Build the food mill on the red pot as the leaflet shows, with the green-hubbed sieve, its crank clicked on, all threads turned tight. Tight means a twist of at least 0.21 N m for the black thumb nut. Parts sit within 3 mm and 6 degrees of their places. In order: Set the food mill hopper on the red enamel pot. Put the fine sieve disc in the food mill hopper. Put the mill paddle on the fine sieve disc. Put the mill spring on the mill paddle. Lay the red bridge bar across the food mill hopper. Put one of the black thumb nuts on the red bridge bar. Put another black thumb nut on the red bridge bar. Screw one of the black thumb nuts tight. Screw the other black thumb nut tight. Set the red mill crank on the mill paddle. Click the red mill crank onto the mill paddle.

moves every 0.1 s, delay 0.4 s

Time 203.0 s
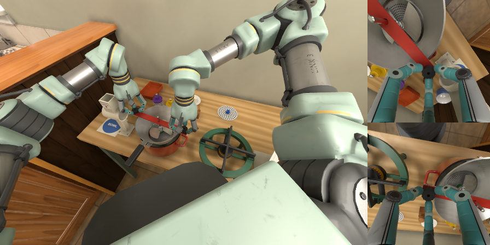C552 R502607326500600500413500550028t500479647i519511646m481511646e566524341 L447606352500600500461500408026t500520647i519489646m482490647e408560294 E476552

Rt500510497i492495496m506497497 Li491505495m511507495
Rt500511497i489494495m508495496 Lt500493497
Rt500510496i489494495m509495495
R499499499501504500500t500511495i488493494m511493494e497498500 L500498498500504500500
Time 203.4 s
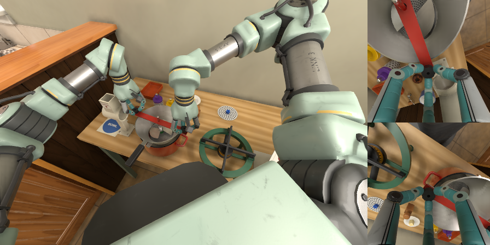C552 R502606326500600500407500536025t500479647i518510647m483510647e566523341 L447607352500600500476500403023t500519646i517490647m483490647e408561294 E476552

R499499499501523500500t500512495i487492494m512493494 L500498498500523500500
R499498499501546500500m512493494 L500498498500546500500
R499499499500565500500 L500498498500565500500
R499499499500574500500 L500498499500574500500
R499499499500578500500 L500498499500577500500
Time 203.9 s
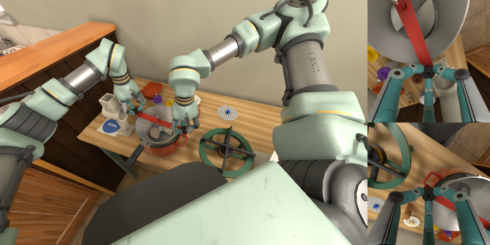C552 R502607326500600500407500537021t500481647i516509646m484509646e566523341 L447607352500600500474500403022t500518646i517490646m483491646e408560294 E476552

R499499499500579500500 L500499498500578500500t500492496i490507495m513506494
R500499499500579500500 L500498498500578500500t500491496
R500499499500579500500 L500498498500579500500
R500499499500579500500 L500498498500579499500e501488501
